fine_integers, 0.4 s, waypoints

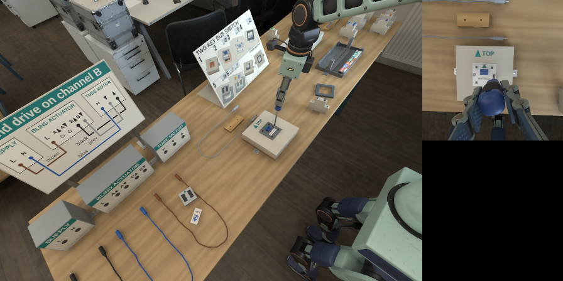R 502 -95 218, 7 3 -100, 29 -96 -1, 31. Base. Camera 284 413 743, 45 -34 -83, -72 -68 -12
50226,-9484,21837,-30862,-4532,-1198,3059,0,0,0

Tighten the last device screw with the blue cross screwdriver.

50081,-9495,21130,-29831,10250,-1103,2520,1,-6,-1
